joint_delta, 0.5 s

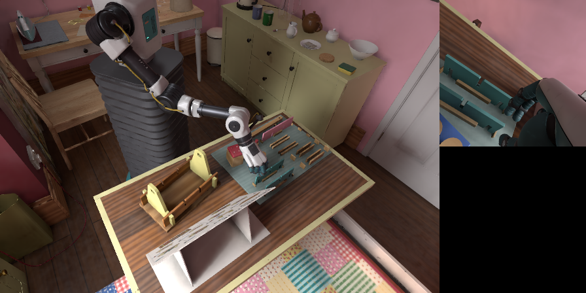R joints 34 -6 62 -21 -62 36, 635 -212 110, 4 7 -100, 88 -47 0, 25, tips 15 26 124, 23 67 125, 6 67 125, -10 40 66, -22 39 59. Torso joints 410. Base. Camera 733 -888 966, -24 63 -74, 92 39 3

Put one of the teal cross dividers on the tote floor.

R576473348448562582500t500500500i499500500m500500500l500500500 B500500500
